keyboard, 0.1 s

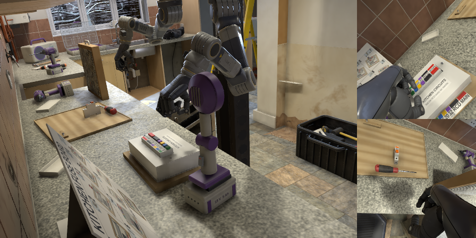R -297 310 1549, 39 92 -4, -92 39 -6, 8, tips 18 31 106, 18 64 108, 7 43 74, -10 40 66, -22 39 59. L -46 335 855, 0 100 0, 95 0 30, 8, tips 17 -31 106, 18 -63 108, 6 -44 74, -10 -40 66, -22 -39 60. Base. Camera 1402, -4 37 93, 99 10 0

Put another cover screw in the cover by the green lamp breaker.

R> x1 L> x1 B 0 0 -3.6
